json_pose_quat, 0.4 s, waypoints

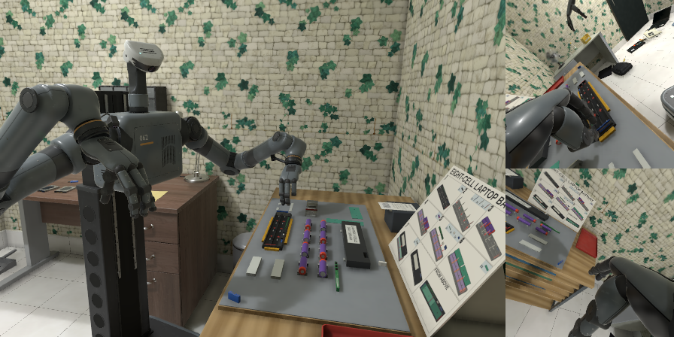R 399 -404 237, 0 -1 -100, 100 -1 0, 96, tips 17 -13 122, 29 106 123, 6 107 125, -18 107 121. L 498 252 69, 7 -11 -99, -19 97 -12, 9, tips 17 -35 123, 25 -60 125, 6 -60 124, -13 -40 66. Base. Camera 922 -881 461, -43 87 -22, 89 45 2
{"right": {"position": [0.399, -0.404, 0.237], "rotation": [0.003, 0.709, 0.705, -0.002], "gripper": 0.096, "thumb": [0.017, -0.013, 0.122], "index": [0.029, 0.106, 0.123], "middle": [0.006, 0.107, 0.125], "ring": [-0.018, 0.107, 0.121]}, "left": {"position": [0.498, 0.252, 0.069], "rotation": [0.030, -0.099, 0.993, -0.056], "gripper": 0.009, "thumb": [0.017, -0.035, 0.123], "index": [0.025, -0.060, 0.125], "middle": [0.006, -0.060, 0.124], "ring": [-0.013, -0.040, 0.066]}, "base": [0.000, 0.000, 0.000]}

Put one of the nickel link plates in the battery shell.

{"right": {"index": [0.029, 0.106, 0.124]}, "left": {"position": [0.545, 0.403, 0.077], "rotation": [0.009, -0.105, 0.993, -0.046], "gripper": 0.010, "thumb": [0.017, -0.034, 0.123], "index": [0.025, -0.061, 0.125], "ring": [-0.013, -0.040, 0.067]}}
